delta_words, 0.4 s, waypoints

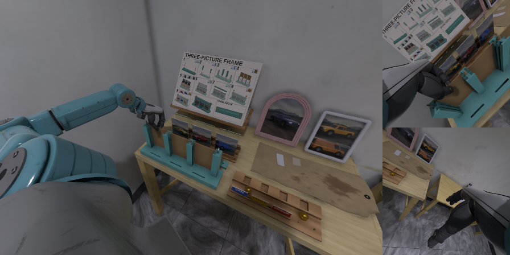R 468 322 -133, 0 100 0, 77 0 64, 96, tips 15 -12 123, 21 106 124, 4 106 125. L -149 441 535, 4 100 -4, -61 -1 -79, 0, tips 17 -42 123, 21 -55 124, 4 -53 121. Base. Head 51 39. Camera 604, 0 63 77, 100 0 0

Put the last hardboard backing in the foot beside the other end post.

R right 0t500500500m500500500 L down 8 tipaway 0t501489496i499507497m501505497 B500500500
